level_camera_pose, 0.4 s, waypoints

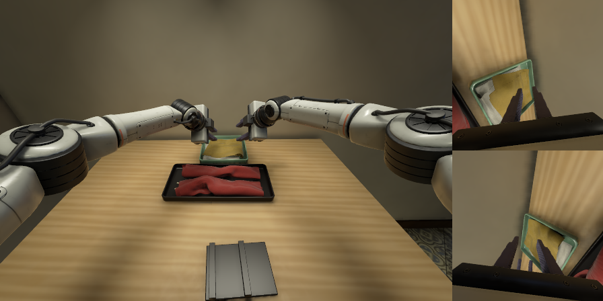R 57 347 639, -35 66 67, 1 72 -70, 49. L -53 362 645, 27 67 70, -2 -72 69, 27. Base. Head 0 34. Camera 452, 0 57 82, 100 0 0
R514587410465566567501572430049 L487590411527567570498428569027 B500500500 E500500

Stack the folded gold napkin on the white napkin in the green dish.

R522583403465571561501565424065 L487590407523572565499433575017 E500501
